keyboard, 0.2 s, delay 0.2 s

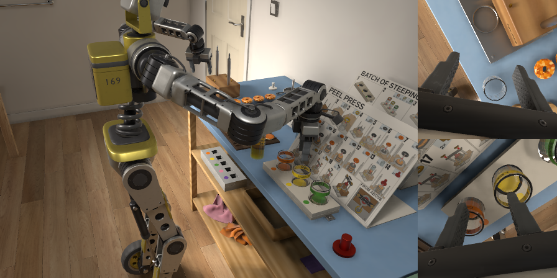R 307 601 975, 0 100 0, -10 0 -99, 52. L -33 546 1625, 12 91 39, 95 0 -30, 72. Base. Camera 716, 0 49 87, 100 0 0

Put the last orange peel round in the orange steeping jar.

R> a9 w46 q3
